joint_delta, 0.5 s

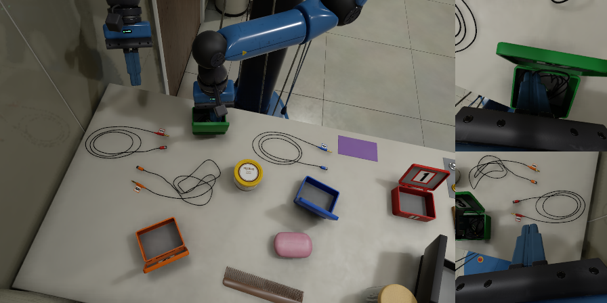R joints 15 -19 124 23 -79 134, 415 -218 145, 50 26 -83, 51 -86 3, 0. L joints -44 6 85 -10 -93 -114, 378 -25 31, 9 15 -99, 38 -92 -10, 0. Torso joints 775. Base. Camera 805 103 714, -46 -9 -89, -34 94 8

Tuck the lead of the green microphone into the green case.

R500500500500500500505 L513506535555460750500 B500500500
